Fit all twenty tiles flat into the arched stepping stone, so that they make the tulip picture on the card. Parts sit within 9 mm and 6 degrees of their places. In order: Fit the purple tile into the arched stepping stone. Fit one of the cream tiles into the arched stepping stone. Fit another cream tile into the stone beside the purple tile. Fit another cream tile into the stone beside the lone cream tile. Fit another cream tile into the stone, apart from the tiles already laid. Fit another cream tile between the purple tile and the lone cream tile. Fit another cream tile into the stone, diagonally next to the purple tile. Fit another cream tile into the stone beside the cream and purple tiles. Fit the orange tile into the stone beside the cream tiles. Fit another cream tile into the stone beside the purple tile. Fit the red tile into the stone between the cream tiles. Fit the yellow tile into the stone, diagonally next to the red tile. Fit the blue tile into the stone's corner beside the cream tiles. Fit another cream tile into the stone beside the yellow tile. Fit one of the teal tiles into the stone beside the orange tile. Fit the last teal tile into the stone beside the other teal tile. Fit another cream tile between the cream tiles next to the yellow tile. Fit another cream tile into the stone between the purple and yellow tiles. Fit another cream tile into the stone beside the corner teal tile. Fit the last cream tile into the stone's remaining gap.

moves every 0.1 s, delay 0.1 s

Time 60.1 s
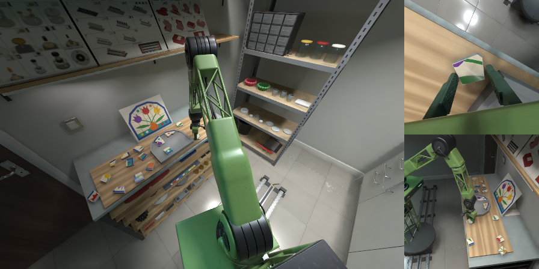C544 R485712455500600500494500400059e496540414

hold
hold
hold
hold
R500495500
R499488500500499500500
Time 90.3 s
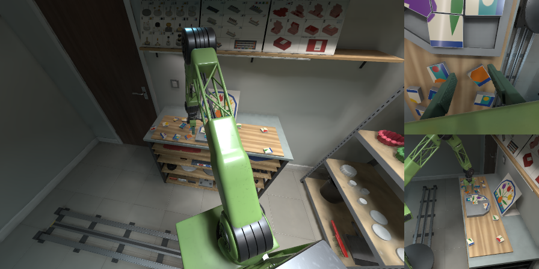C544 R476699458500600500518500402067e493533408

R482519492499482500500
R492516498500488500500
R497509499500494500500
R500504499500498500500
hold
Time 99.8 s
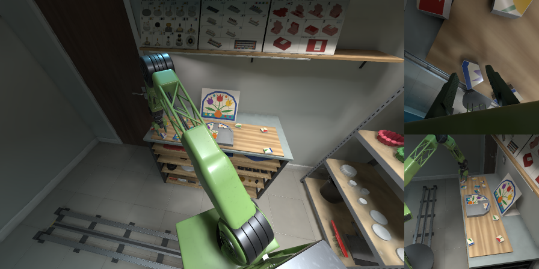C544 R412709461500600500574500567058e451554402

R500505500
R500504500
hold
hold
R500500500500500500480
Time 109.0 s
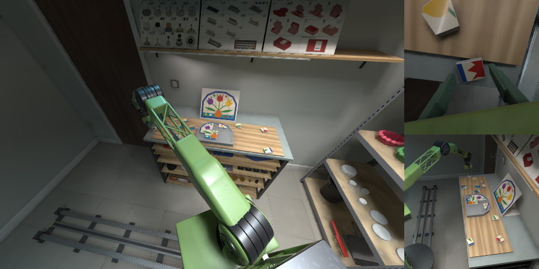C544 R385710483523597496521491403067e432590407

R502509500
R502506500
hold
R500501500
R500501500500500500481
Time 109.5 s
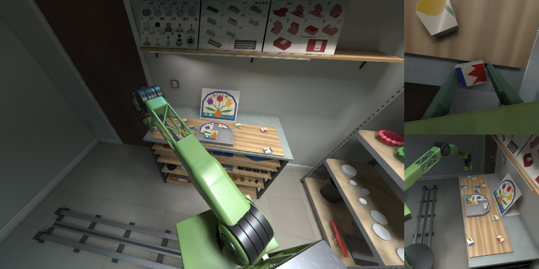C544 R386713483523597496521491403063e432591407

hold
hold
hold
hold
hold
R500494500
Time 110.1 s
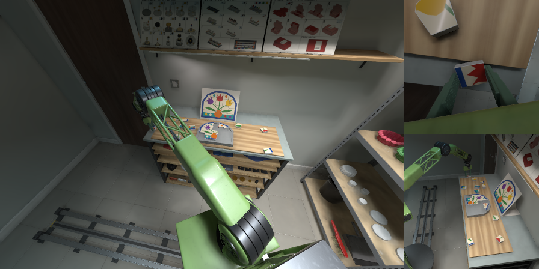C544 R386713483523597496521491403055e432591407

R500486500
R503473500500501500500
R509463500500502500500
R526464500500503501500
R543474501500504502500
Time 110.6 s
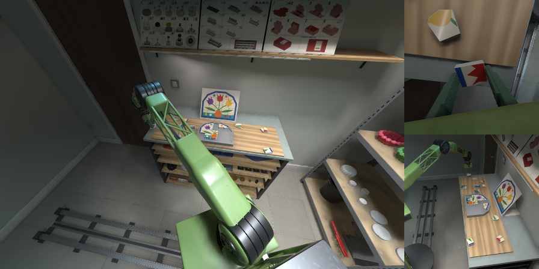C544 R389701483523597496519492402055e437578406

R554487502500504503500
R556496501500504503500
R557499501501504502500
R558499501501504502500
R558499501500504502500
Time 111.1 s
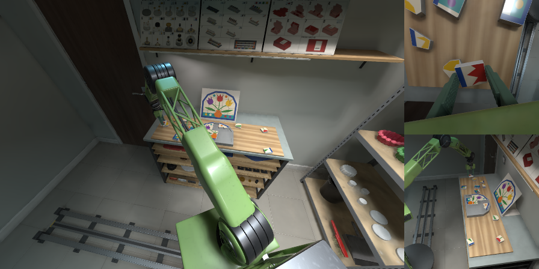C544 R418696484517598496512494401055e456560409

R557500501500504502500
R557500502501505502500
R558499501501505502500
R558499502501504502500
R557500501500504502500
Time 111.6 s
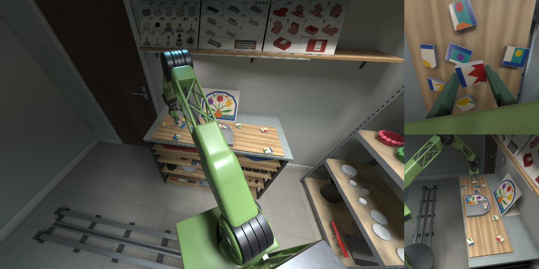C544 R447696485513599496505496400055e472551412

R557500501500504502500
R558499502501504502500
R558500502501504502500
R557500501501504502500
R557499501501504502500
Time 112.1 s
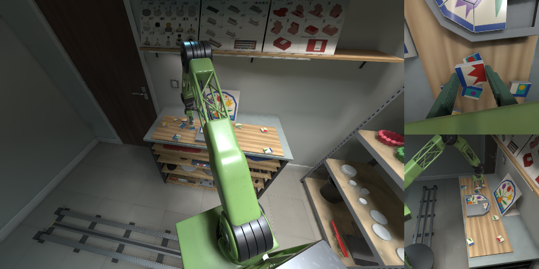C544 R482696486508600497497497400055e498543417

R558499502501504502500
R558500502501504502500
R557500502501504502500
R556500501501504502500
R553502501501504502500
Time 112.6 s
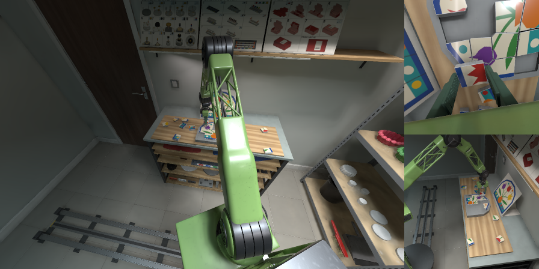C544 R510696486504600499490499401055e516540418

R542506501501504501500
R529508501501503501500
R515508501
R505507500501501500500
R501504500
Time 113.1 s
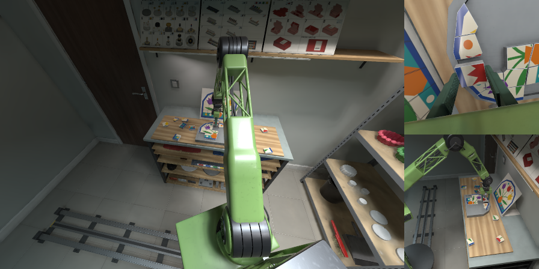C544 R530699487501600500484500401055e531541420

hold
hold
hold
hold
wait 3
R500502500
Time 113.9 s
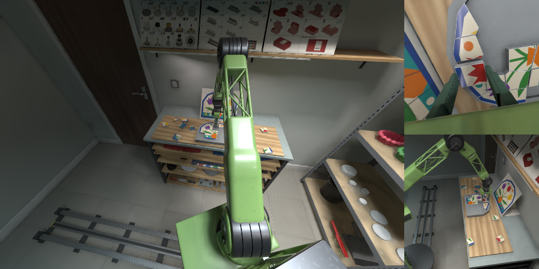C544 R530700487501600501483501401055e531542420

R499503499
R499504500
R500505500
R501506500
R500505500
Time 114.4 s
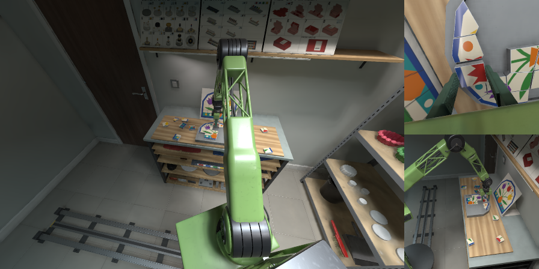C544 R530703487501600501483501401055e531543421

R500504500
R500505500
R500505500
R500504500
hold
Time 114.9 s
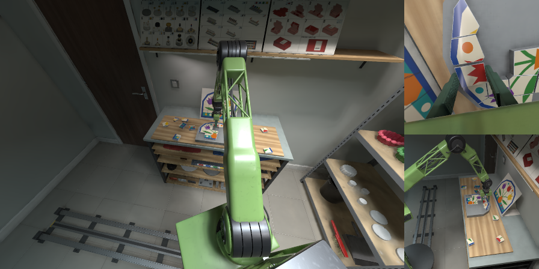C544 R530705487501600501483501401055e531546423

hold
R500500500
hold
hold
R500500500500500500510
R500500500500500500507
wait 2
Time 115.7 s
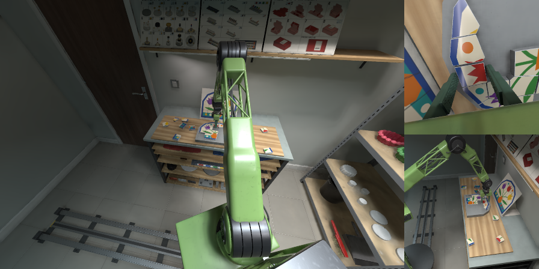C544 R530706487501600501483501401063e531546423

hold
hold
R500493500
R500485500
R500476500
R500472500
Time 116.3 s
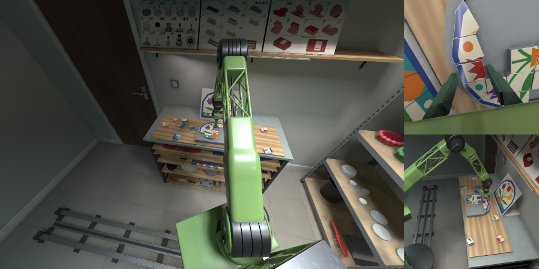C544 R530701487501600501483501401062e531544421

R500478500
R500488500
hold
R500499500
hold
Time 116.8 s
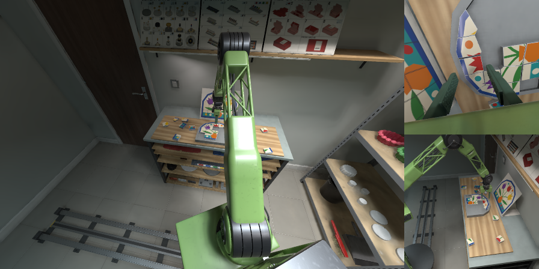C544 R530693487501600501483501401062e531537417

hold
B500500499
B499498489
B497495472
B496492458
B496491456
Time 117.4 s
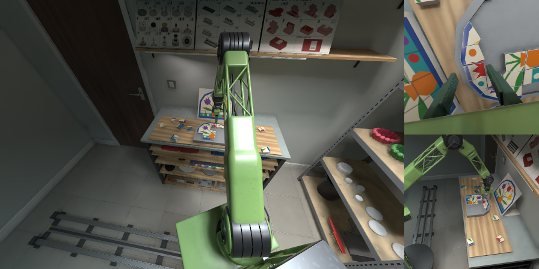C544 R530693487501600501483501401062e535537417

B496494466
B498497484
hold
hold
hold
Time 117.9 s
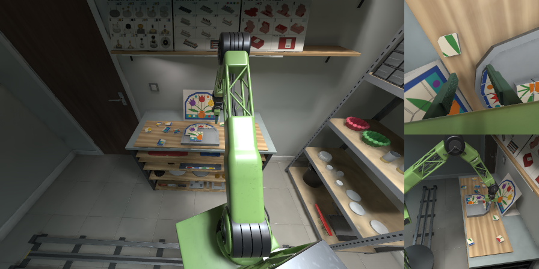C544 R530693487501600501483501401062e531537417

hold
hold
hold
hold
R493501500500496500511
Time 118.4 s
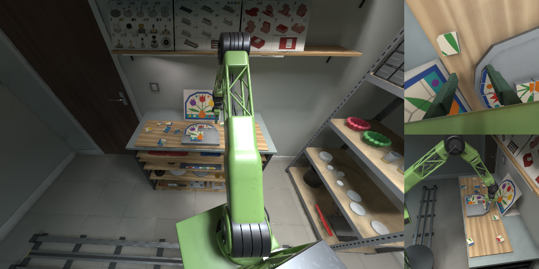C544 R530693487501600501483501401062e531537417

R484501499500491500500
R470501498500484500500
R458501497500479500500
R447502497500477500500
R440502496500477500500
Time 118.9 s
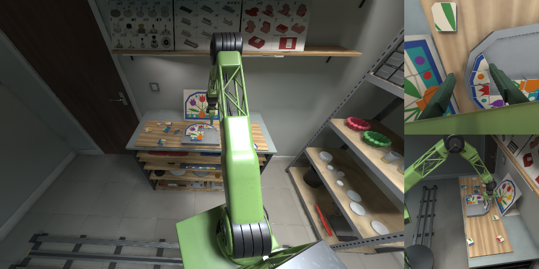C544 R512694486501600501515501401073e519538417

R438502496500477500500
R437502496500476500500
R437502496499476500500
R437502497499477500500
R438502497500477501500
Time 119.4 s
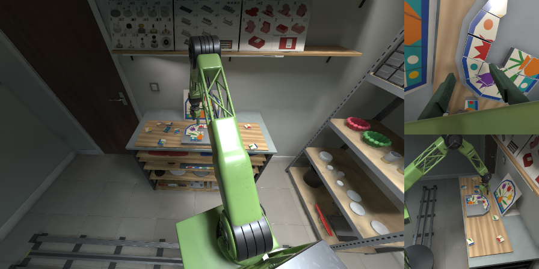C544 R481695484501600501553500415073e500540415

R438502496500476501500
R438502496500476500500
R437503496500477500500
R438503496500477501500
R438502496500477501500
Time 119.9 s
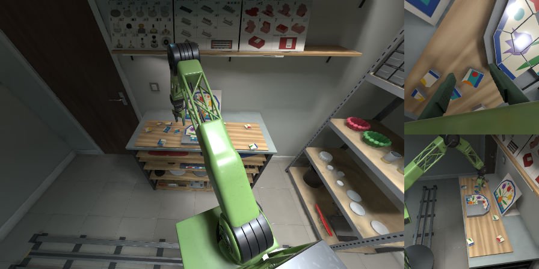C544 R447696482501600501584500446073e478545411

R438502496500477500500
R437502496500476500500
R438502496500476500500
R438503496500477500500
R438502497500477501500
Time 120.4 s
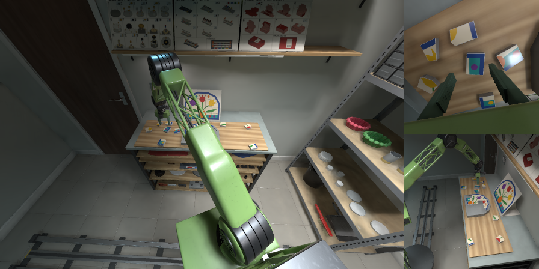C544 R409697479501600500600499493073e454556406

R438503496500477501500
R440506496500477500500
R445511496500477500500
R460517498500481501500
R477521499500486501500
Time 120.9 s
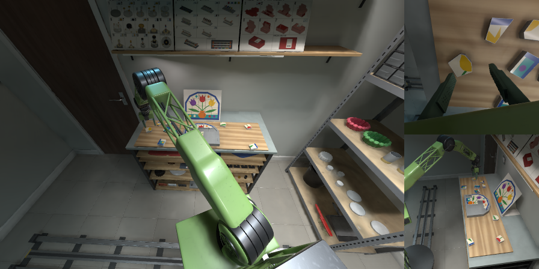C544 R381701477501600500595499532073e439568403

R490517500500491500500
R496510500501495500500
hold
hold
hold
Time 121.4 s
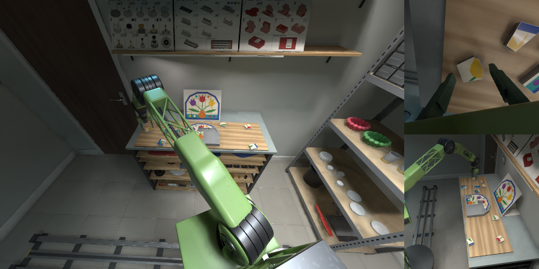C544 R376707477501600501590499543073e434576403

hold
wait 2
R500504500500499500500
R499507500499499500490
R499509500
R500508500
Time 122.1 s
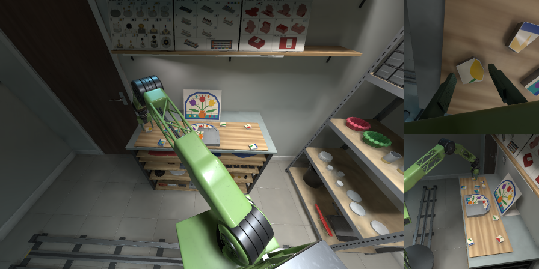C544 R376710477501600500590500544063e434578403

R500506500
R500505500
hold
hold
R500500500501500500480
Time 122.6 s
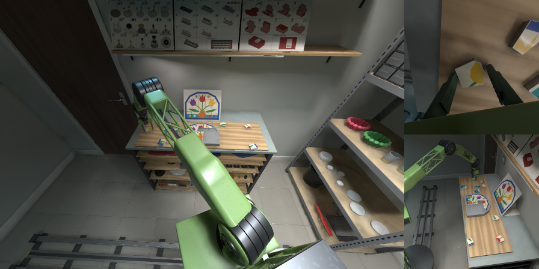C544 R376712477500600500590500544063e433580404

hold
hold
hold
hold
hold
R500493500
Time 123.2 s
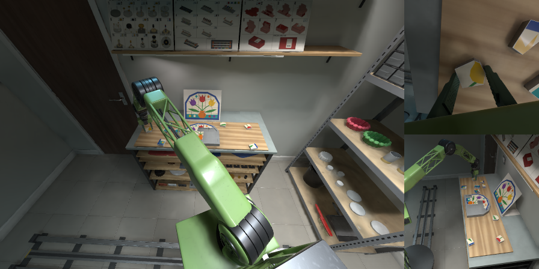C544 R376712477500600501590499544053e433579404

R501485500
R507471499500501500500
R517464499499502500500
R536469498499504500500
R552483497500506500500
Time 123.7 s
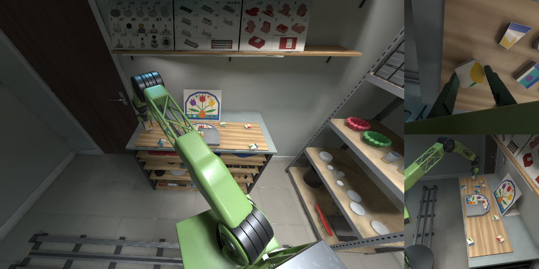C544 R382699477500600500591500542053e440566402

R561492496500506500500
R563497496499506500500
R563499496499506500500
R563500496500506500500
R563499496500506499500
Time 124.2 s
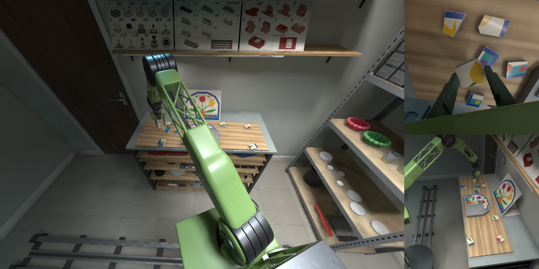C544 R415697475499600500595500531053e459549405

R563500496500506499500
R562500497500507500500
R563499496500507500500
R563499496499506499500
R563500496499506499500
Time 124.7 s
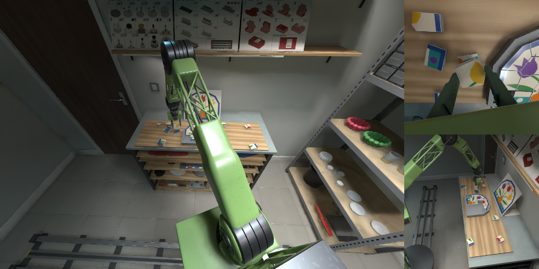C544 R446696473499600501598500520053e475541408

R563500496500506500500
R563499496500506500500
R563499496500506499500
R562500496500506499500
R561500495500506500500
